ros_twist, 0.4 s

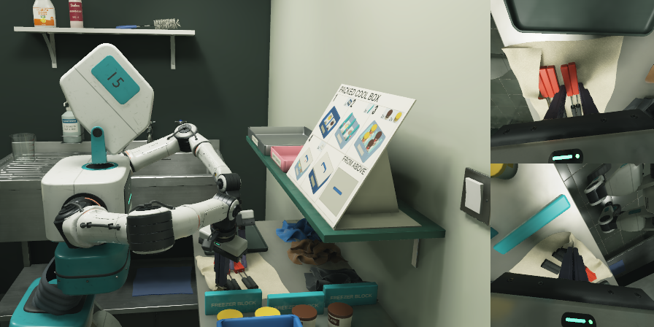R 405 -158 41, 0 31 -95, -74 64 21, 2. L 472 -23 18, 7 -33 -94, 98 20 0, 31. Base. Camera 280 -1344 673, 15 96 -24, 99 -15 1

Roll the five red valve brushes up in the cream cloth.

right_twist: {linear: {x: 0.000, y: 0.000, z: 0.000}, angular: {x: 0.00, y: 0.00, z: 0.00}}
right_gripper: {position: 0.000}
left_twist: {linear: {x: -0.002, y: -0.001, z: 0.038}, angular: {x: 0.00, y: 0.00, z: 0.00}}
left_gripper: {position: 0.022}
cmd_vel: {linear: {x: 0.000, y: 0.000}, angular: {z: 0.000}}
